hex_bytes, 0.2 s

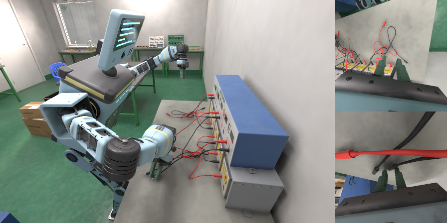R -79 622 469, -31 82 -48, 84 1 -54, 21. L 107 374 1147, 0 94 -34, 50 30 82, 28. Base. Camera 1444, -1 51 86, 100 3 0

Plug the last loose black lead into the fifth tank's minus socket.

8A87F77C7800800800CFC800800800800800800BF9800800800
